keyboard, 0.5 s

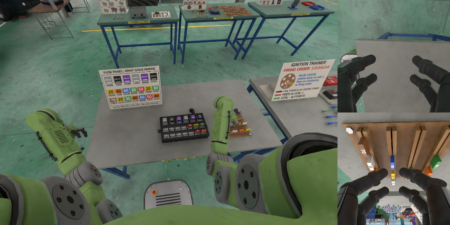R 430 719 417, 57 82 7, -12 0 99, 17, tips 18 -17 146, 18 17 146, -18 16 146, -18 -16 146. L -505 680 253, 0 100 0, -13 0 99, 60, tips 19 38 147, 18 -38 147, -18 -37 147, -18 38 146. Base. Head -7 56. Camera 810, 0 83 56, 100 0 0

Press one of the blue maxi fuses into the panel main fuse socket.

R> d28 f16 w2
